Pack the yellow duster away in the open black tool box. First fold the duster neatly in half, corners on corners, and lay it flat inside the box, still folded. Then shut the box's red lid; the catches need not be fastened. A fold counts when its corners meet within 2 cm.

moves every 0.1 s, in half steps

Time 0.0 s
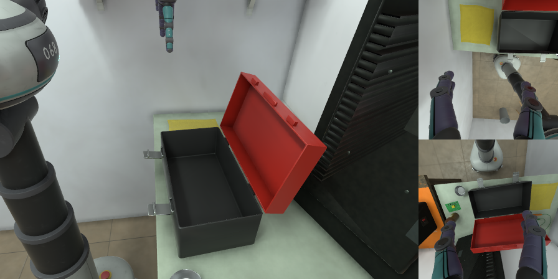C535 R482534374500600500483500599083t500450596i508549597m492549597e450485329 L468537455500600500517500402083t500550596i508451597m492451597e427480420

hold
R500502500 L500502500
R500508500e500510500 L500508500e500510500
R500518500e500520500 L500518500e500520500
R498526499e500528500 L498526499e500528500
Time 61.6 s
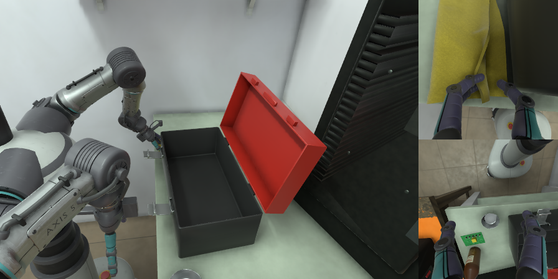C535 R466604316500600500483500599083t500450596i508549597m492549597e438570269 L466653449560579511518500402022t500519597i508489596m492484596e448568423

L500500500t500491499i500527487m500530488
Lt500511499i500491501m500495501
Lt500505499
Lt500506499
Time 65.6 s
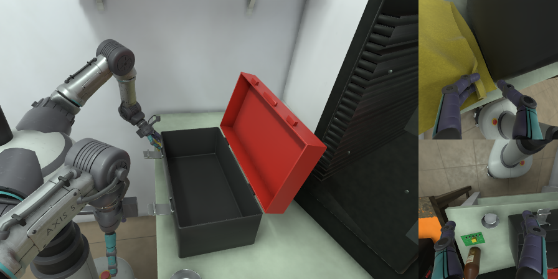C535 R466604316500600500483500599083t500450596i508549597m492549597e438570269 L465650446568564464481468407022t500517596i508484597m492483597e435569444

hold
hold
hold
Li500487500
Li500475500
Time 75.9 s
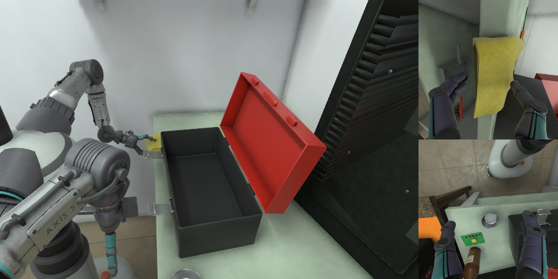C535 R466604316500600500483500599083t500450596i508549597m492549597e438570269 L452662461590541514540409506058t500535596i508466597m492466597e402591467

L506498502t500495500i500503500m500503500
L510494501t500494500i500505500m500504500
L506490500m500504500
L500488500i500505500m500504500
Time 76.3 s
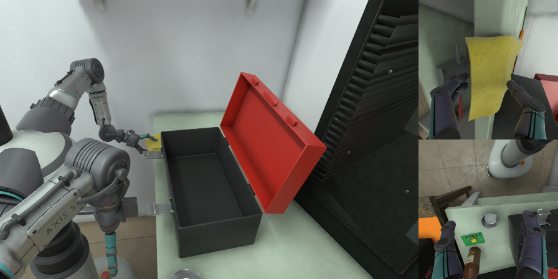C535 R466604316500600500483500599083t500450596i508549597m492549597e438570269 L453661461590541514541409506049t500530596i508470597m492469597e403590466

L494486500i500505500m500504500
L490488499i500505500m500505500
L491490497t500498500i500505500m500505500
L492490497t500497500i500505500m500505500
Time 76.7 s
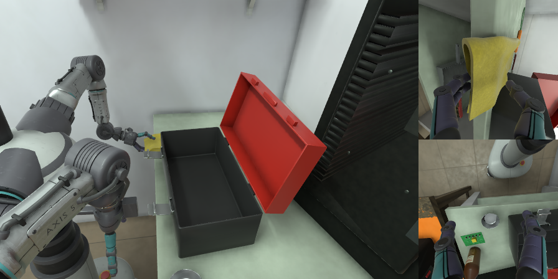C535 R466604316500600500483500599083t500450596i508549597m492549597e438570269 L452658461590541514541409506043t500529596i508475597m492474597e404587466

Lt500496500i500505500m500505500
Lt500495500i500505500m500505500
Lt500495500i500505500m500505500
Lt500495500i500505500m500505500
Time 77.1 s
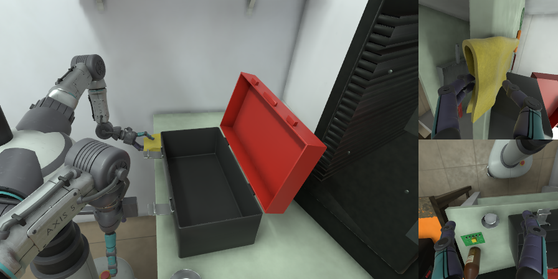C535 R466604316500600500483500599083t500450596i508549597m492549597e438570269 L451658461590541514541409506033t500523596i508480597m492479597e405586465

Lt500495500i500505500m500506500
Lt500495500i500505500m500506500
Lt500495500i500505500m500506500
Lt500495500i500505500m500506500
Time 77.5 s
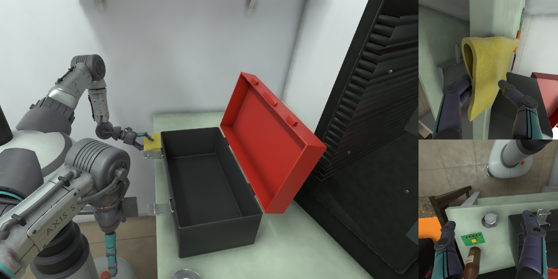C535 R466604316500600500483500599083t500450596i508549597m492549597e438570269 L451658461590541514541409506021t500518596i508486597m492486597e405586465

Lt500495500i500505500m500506500
Lt500495500i500505500m500506500
Lt500495500i500505500m500506500
Lt500495500i500505500m500506500
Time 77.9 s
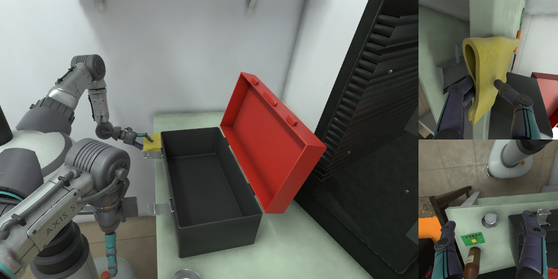C535 R466604316500600500483500599083t500450596i508549597m492549597e438570269 L451658461590541514541409506010t500512596i508491597m492492597e405586465

Lt500495500i500506500m500506500
Lt500495500i500506500m500506500
Lt500495500i500506500m500507500
Lt500494499i500506499m500507499
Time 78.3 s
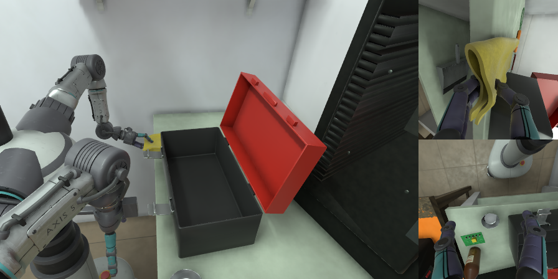C535 R466604316500600500483500599083t500450596i508549597m492549597e438570269 L451658461590541514541409506004t500510597i508495598m492496598e405586465

Lt500493499i500507499m500507499
Lt500492497i500506498m500507497
Lt500479488i500516491m500517490
Lt500469476i500525482m500526481
Lt500466470i500528478m500529477
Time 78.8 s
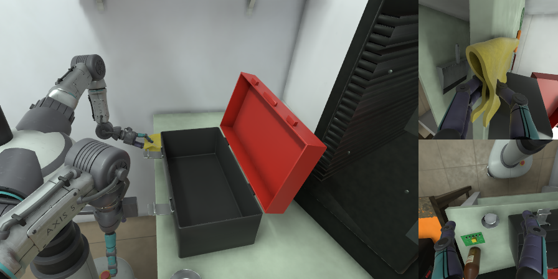C535 R466604316500600500483500599083t500450596i508549597m492549597e438570269 L451658461590541514540409506000t500509597i508497598m492498598e405586465

Lt500467471i500527479m500528478
Lt500468472i500527480
hold
L500496500
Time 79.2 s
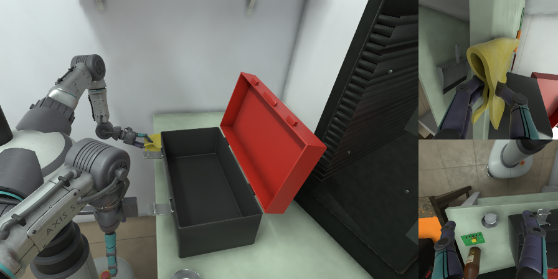C535 R466604316500600500483500599083t500450596i508549597m492549597e438570269 L451658461590541514540409506000t500508597i508498597m492498598e405586465

L502490501499500502500
L506478502498500506500
L510464501498502512500
L516450503498502518500
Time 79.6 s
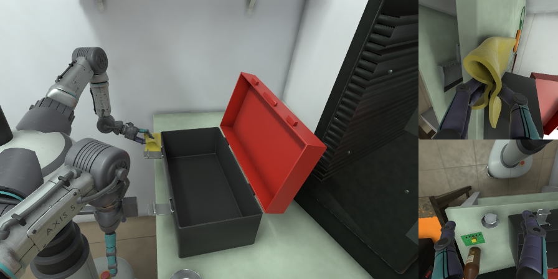C535 R466604316500600500483500599083t500450596i508549597m492549597e438570269 L453652461587547513546412507000t500508597i508498597m492498598e408579463

L521438505498502523500
L527432507498502525500e540402427
L533428507501504528500e547406406
L538424507502506530500e545418395
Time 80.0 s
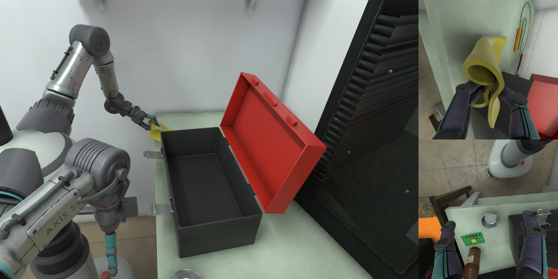C535 R466604316500600500483500599083t500450596i508549597m492549597e438570269 L459637462577563511563423506000t500508596i508497597m492498598e417559448

L542422506503508533500e540434391
L546422507505510534500e536454396
L545422509506510532500t500469473e531474409
L540422507507512530500e536490421
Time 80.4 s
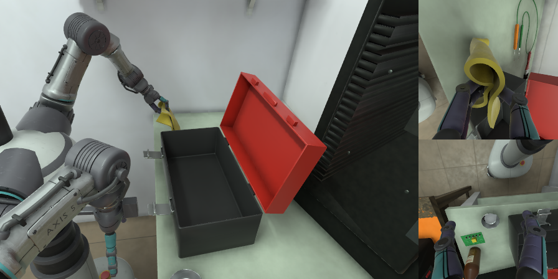C535 R466604316500600500483500599083t500450596i508549597m492549597e438570269 L469621464560579509580440497000t500507596i508497597m492498598e425549426

L533426507505516527500
L528428505505522523500
L522430503506528519500
L516432501507530515500
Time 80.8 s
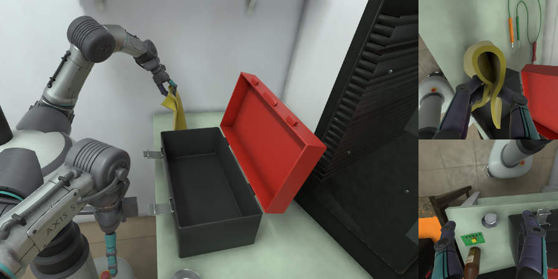C535 R466604316500600500483500599083t500450596i508549597m492549597e438570269 L474605465548588503586454479000t500507596i508497597m492498598e431549416

L516432503506532513500
L516432503506534513500
L517434500506534513500
L519438494505534510500t500470474
